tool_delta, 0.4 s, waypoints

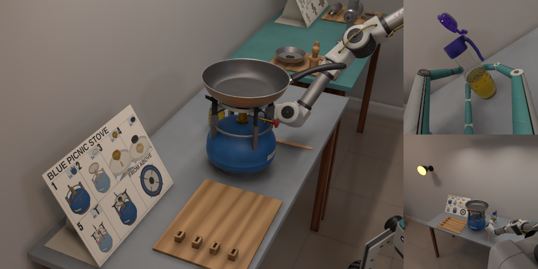R 65 1009 1774, -90 17 40, 32 89 32, 52, tips 0 -27 196, 36 20 199, -28 7 197. Base. Camera 1089, 1 53 85, 100 -1 0

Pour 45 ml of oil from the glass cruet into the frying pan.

R500500499501499500485t500519495i459474485m532495490 B500500500
